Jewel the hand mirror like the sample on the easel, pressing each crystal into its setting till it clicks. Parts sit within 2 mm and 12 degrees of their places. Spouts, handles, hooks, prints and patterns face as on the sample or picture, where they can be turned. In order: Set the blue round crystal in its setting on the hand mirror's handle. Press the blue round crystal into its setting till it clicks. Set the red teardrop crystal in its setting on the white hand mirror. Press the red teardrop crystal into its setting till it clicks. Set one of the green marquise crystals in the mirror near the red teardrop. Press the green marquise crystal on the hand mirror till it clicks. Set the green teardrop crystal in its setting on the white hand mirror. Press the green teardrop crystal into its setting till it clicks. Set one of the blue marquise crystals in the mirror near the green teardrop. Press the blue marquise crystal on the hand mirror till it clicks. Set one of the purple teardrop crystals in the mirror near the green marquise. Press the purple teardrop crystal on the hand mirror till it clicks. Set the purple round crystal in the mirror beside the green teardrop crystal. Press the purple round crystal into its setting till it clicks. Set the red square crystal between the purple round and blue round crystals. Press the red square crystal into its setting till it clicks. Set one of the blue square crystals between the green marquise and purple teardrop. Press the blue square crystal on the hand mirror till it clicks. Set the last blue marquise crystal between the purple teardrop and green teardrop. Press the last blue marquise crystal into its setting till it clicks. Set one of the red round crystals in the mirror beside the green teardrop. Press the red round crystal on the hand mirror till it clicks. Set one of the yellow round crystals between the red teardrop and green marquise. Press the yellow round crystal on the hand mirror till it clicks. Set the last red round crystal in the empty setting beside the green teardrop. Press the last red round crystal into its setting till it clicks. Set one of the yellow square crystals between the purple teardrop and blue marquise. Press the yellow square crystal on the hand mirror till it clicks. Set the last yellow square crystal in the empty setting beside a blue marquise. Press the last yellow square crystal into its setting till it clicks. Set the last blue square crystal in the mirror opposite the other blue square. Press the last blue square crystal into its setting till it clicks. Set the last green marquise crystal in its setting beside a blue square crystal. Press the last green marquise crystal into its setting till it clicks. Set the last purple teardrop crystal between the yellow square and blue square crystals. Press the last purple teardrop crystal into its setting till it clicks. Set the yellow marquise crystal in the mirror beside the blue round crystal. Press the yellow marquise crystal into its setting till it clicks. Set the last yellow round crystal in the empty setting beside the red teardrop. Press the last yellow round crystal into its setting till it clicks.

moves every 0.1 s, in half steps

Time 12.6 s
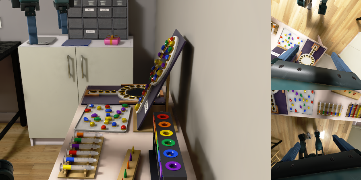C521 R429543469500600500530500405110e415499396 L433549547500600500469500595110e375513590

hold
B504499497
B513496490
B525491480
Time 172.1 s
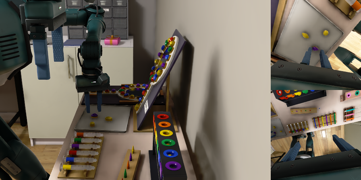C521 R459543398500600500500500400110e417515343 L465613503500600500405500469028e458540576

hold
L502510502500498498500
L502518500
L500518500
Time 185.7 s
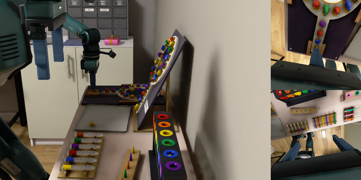C521 R459543398500600500500500400110e417515343 L458612559500600501501501400000e403538606

L496520501
L495526503
L493530503
L493532505
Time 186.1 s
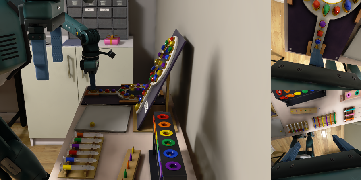C521 R459543398500600500500500400110e417515343 L458613559502600501501501400000e402538606

L493534505
hold
hold
L495522503
L498512502
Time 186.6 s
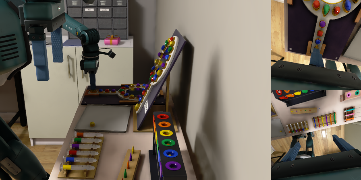C521 R459543398500600500500500400110e417516343 L458613559501600501501501400000e402538606

L500506500
L500500500
L500490500
L500478498500500500522
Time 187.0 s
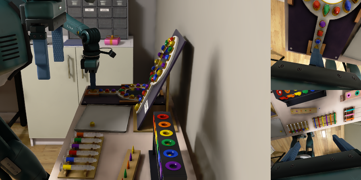C521 R459543399500600500500500400110e417516343 L458611559500600501501501400000e403538606

L501476484
L503484466
L508492442
L508498422e584496487
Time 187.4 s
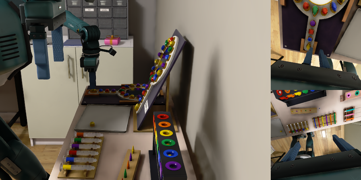C521 R459543399500600500500500400110e417515343 L459608550500600500501500400022e409538606

L509500404
L511500396
L510500392
L509500394e615500436
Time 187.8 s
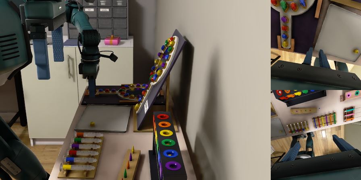C521 R459543399500600500500500400110e417515343 L461608527500600501501501400022e433538597

L509500394
L509500394498502500500
L510500392
L509504394
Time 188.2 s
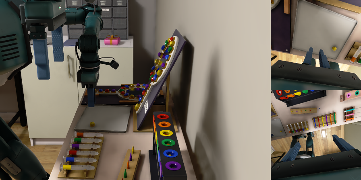C521 R459543399500600500500500400110e417515343 L464608503501600501500501400022e456539579

L509512404e563510409
L508518422
L507520446
L503518466
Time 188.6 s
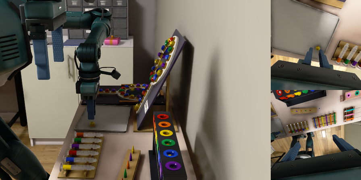C521 R459543398500600500500500400110e417516343 L465612488500600501500501400022e466542562

L501510486
hold
hold
L502510500
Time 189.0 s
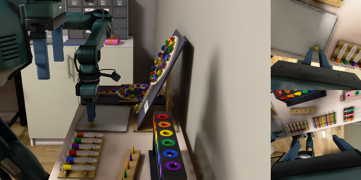C521 R459543399500600500500500400110e417516343 L466613487501600500500500400022e467543560

L502520500
L500520500
L500512500
L500506500
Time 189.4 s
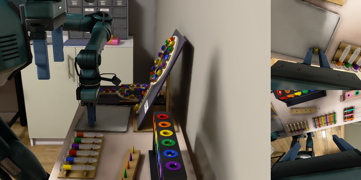C521 R459543398500600500500500400110e417516343 L466616487501600500500500400022e467545560

L500504500
hold
hold
L500500500500500502478
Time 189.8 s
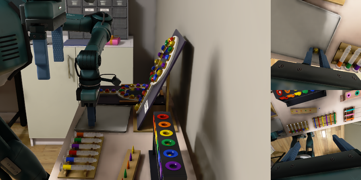C521 R459543398500600500500500400110e417516343 L466617487501600500500500400021e467546560

hold
L500500500500500500500
hold
L500498500
L500488500
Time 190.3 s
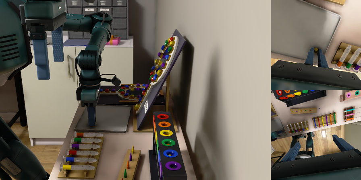C521 R459543398500600500500500400110e417516343 L466616487500600500500500400015e467546560

L502478502
L512470513500494500500e495474513
L523466527500486500500
L537474548500476500500
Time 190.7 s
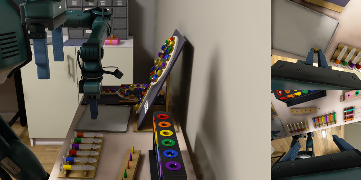C521 R459543398500600500500500400110e417515342 L468610490500600500505500400015e466541563

L548484567502470500500
L559490581500468500500
L561496590500468500500
L562500596500468500500
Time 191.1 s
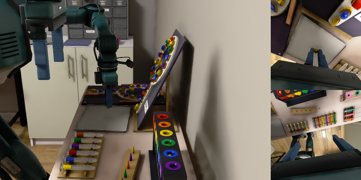C521 R459543398500600500500500400110e417515342 L480608507500600500528500404015e457539577

L560500594502468500500
L560502594502468500500
L564500595500468498500e469490530
L567500591500468498500
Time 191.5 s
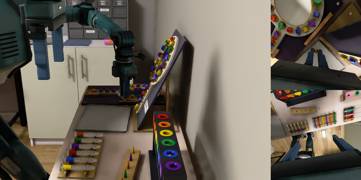C521 R459543399500600500500500400110e417515342 L493608528500600500551500414015e449538586

L570500588500468500500
L573502582500468500500
L578502577502468498500
L576504556502472498500
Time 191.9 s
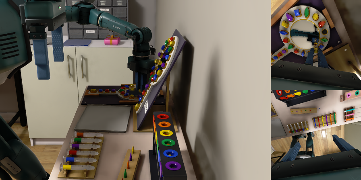C521 R459543399500600500500500400110e417515342 L509608547500600500570500429015e448538587

L572508539500476498500
L553510521500482498500
L533510507500488500500
L516504499
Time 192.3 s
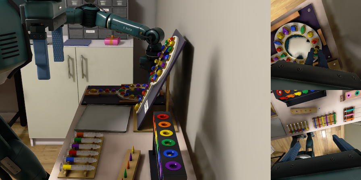C521 R459543399500600500500500400110e417515342 L521610553500600500580500440015e453540582

hold
hold
L500500500
hold
L500506500
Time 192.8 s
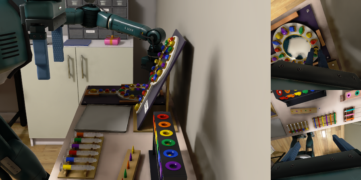C521 R459543398500600500500500400110e417515342 L522610553500600500580500440015e454540581

L500514500502500500500
L500518500
L500516500
L500510500
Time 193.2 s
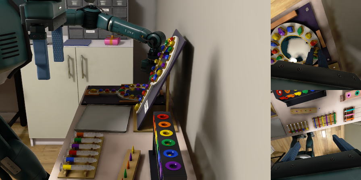C521 R459543399500600500500500400110e417515342 L522613553500600501580501440015e454541580

L500506500
L500504500500500500510
L500504500500500500506
L500502500
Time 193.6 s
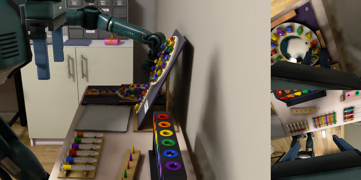C521 R459543399500600500500500400110e417515342 L522614553500600501580501440021e454542580

hold
hold
hold
L500494500
L500486500
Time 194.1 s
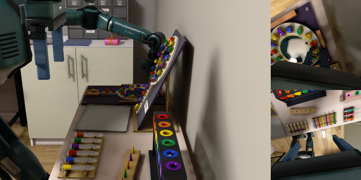C521 R459543399500600500500500400110e417515342 L522613553500600501580501440021e454542580

L500484500
hold
L500498500
L500500500500500500479
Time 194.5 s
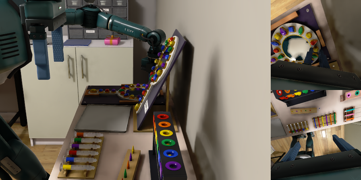C521 R459543398500600500500500400110e417515342 L522611553500600501580501440021e454541581

hold
hold
hold
hold
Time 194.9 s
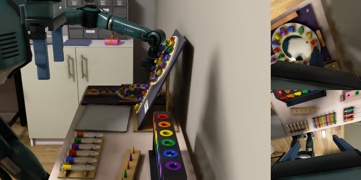C521 R459543398500600500500500400110e417515342 L522611553500600501580501440000e454541581

L498510500
L496518501
L495522503
L493530505
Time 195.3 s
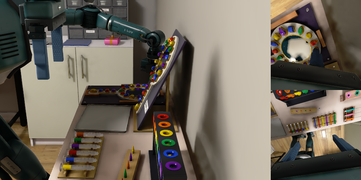C521 R459543398500600500500500400110e417515342 L521612553501600501580500440000e454541581

L493534505
L491540504
hold
hold
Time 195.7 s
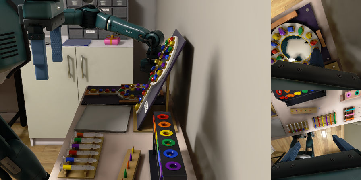C521 R458543398500600500500500400110e417515342 L521612553502600500580499440000e454541581

L495528503
L498516502
L500508500
L500500500
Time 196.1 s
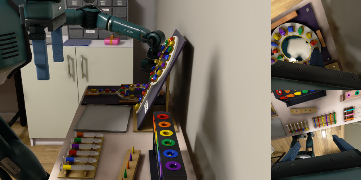C521 R459543398500600500500500400110e417515342 L521612553500600501580500440000e454541581

L500490500
L500476500
L491458502
L476448507500500500540e479470524
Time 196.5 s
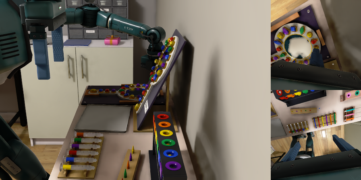C521 R459543398500600500500500400110e417515342 L521607553500600501580501440000e453539582

L456442514500498500540
L439446518500500500540
L424448521500500500540
L413450525500500502540
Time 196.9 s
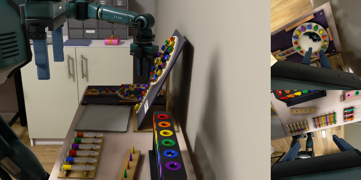C521 R459543399500600500500500400110e417515342 L508595557500600501580500440031e442533592

L407454528500500502540
L402458529500500500540
L403462527500500500540
L409468526500500502540
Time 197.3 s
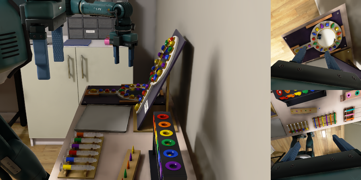C521 R459543399500600500500500400110e417515342 L487586562501600501580500440067e423532602

L420474522500500502540
L433480519500500502534
L450488514
L467492510
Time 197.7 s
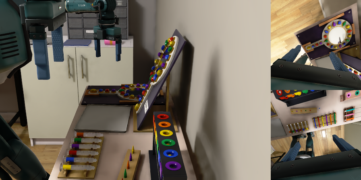C521 R459543399500600500500500400110e417515342 L472581566500600501580500440103e409533606

L485496505
L496500501
hold
hold
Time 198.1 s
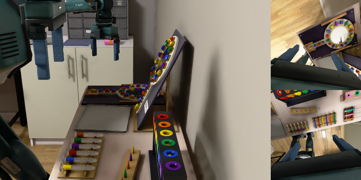C521 R459543398500600500500500400110e417515342 L470581567500600500580500440110e407533606

hold
hold
hold
hold
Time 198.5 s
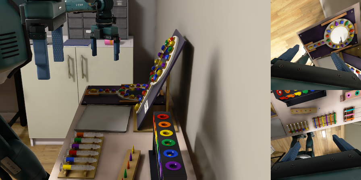C521 R459543398500600500500500400110e417515342 L470581567500600500580500440110e407533606

hold
hold
hold
hold
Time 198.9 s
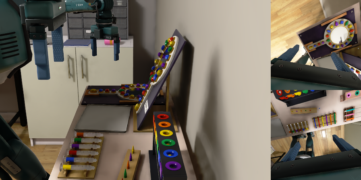C521 R459543399500600500500500400110e417515342 L470581567500600500580500440110e407533606

done
